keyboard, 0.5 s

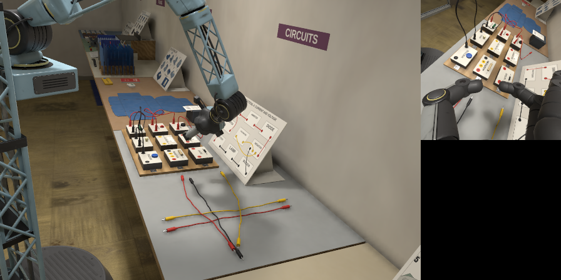R -17 509 1263, -39 63 67, 70 -26 66, 30, tips 0 -28 158, 30 124 157, 0 25 160, -30 123 159. Base. Camera 712, 3 39 92, 100 -8 0

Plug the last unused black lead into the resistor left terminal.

> d24 f66 s51 k3 q15 j6 x1
